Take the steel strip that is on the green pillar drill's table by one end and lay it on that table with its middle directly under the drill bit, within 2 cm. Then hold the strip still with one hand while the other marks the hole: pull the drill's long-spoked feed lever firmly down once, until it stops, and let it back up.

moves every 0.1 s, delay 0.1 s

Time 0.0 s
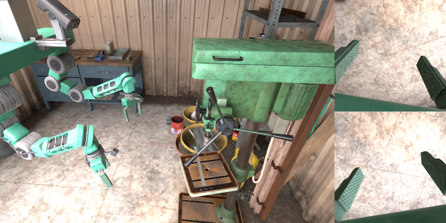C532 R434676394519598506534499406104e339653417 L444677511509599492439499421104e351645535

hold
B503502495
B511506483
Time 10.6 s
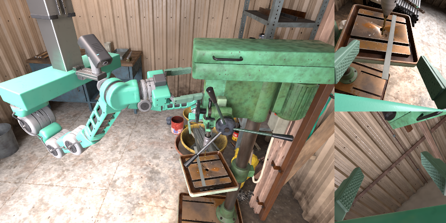C532 R524561397597498525476461589104e406633407 L552712511505548413400500494104e455674550

R502500509498501509500 L495548488506500500460
R503501511498502510500 L495550487506500500464
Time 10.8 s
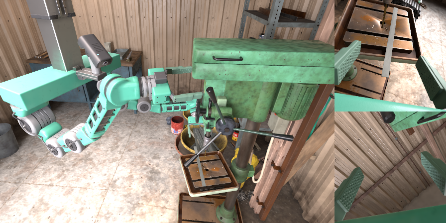C532 R524561398597501525478461589104e406631408 L551719509505551414400500494096e455675550

R503501511498502511500 L496548488506499500500
R502502511497502511500 L497540489
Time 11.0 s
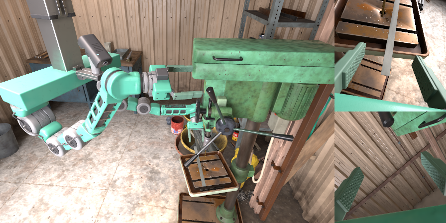C532 R525561400597510523483461590104e407626410 L550731506504555417400500495074e454679547

R502503510498503512500 L499533490502500500460
R502504511498503512500 L500523492501500500460
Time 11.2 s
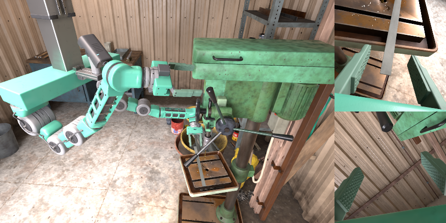C532 R525562402596516522486462591104e407623411 L549738504505557418400500494060e455679547

R502504510498503511500 L501515495501500500460
R500504509498503511500 L500508498500500500460
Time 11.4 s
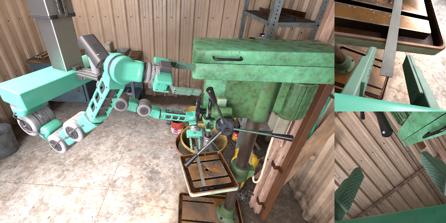C532 R526563404595526519492462592104e408617414 L549743502505557418400500494038e456680546

R499504509498504511500 L499503499500500500467
R498503509499504511500
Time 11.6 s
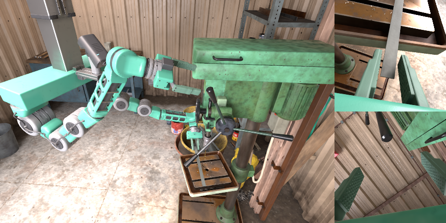C532 R526563406593532517496463593104e408615415 L549745502504557418400500495024e457679546

R498505509499504511500
R497504507498504510500
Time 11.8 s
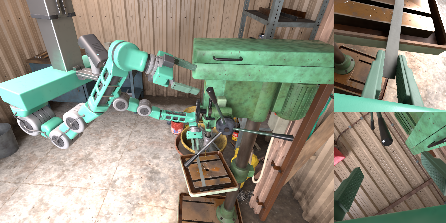C532 R525564408591539514501464593104e408610417 L549745502505557418400500494020e456680546

R498504507498504509500
R498503505499503508500
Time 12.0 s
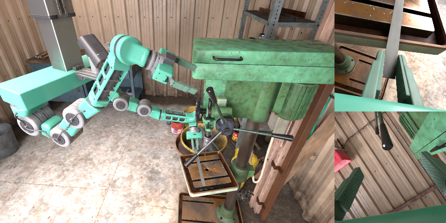C532 R525565409588547510507466594104e408605420 L549745502505557418400500494019e456680546

R497501504499502505500e502492504 L501499501
R498501501499501503500e504498502 L501496501e501500500
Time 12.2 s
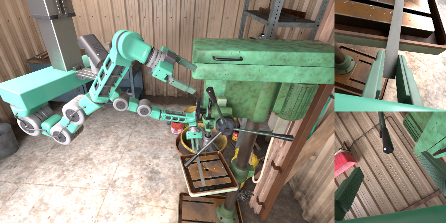C532 R524566411585552509511466594104e408602421 L549745502505557418400500494019e456680546

L500491500e496504500
R500499501 L500486500e494503500
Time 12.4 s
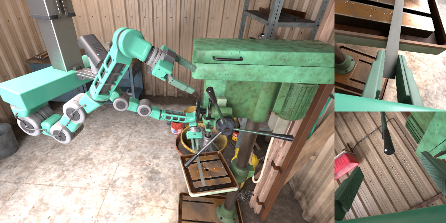C532 R524566411584553508512467594104e409602421 L549744502504558419400500495019e456680546

L500485499e496500500
R500500500 L500489500
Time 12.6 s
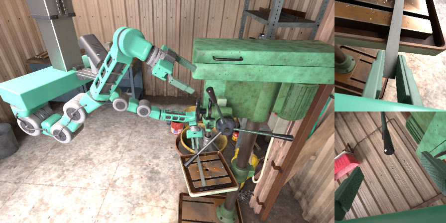C532 R524566411584553508512467594104e409602421 L549742502505558419400500494019e455681546

hold
hold
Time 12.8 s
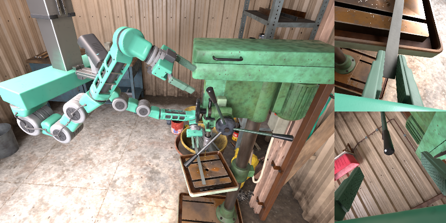C532 R524566411584553508512467594104e409602421 L549740502504558419400500494019e455680546

L500500500498500500500
hold
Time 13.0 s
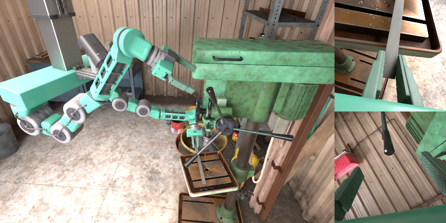C532 R524566411584553508512467594104e409603421 L549739502504558419400500494019e455680546

hold
hold
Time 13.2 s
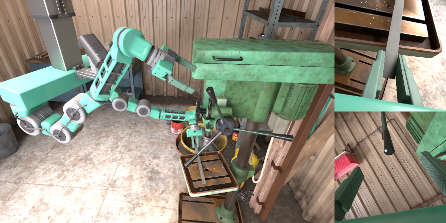C532 R524566411584553508512467594104e409603421 L549740502504557418400500494019e455680546

hold
R511506501500501500460 L504500503499497500500
